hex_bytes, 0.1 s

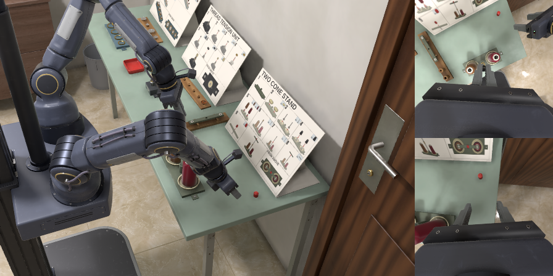R 122 1179 1045, 42 87 28, 55 1 -84, 59. L -49 1015 1225, 34 94 -5, -13 0 -99, 7. Base. Camera 1302, 2 67 74, 100 -4 0

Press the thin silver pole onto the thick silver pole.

80080080080080080077C7EE802813800800800FFF800800800
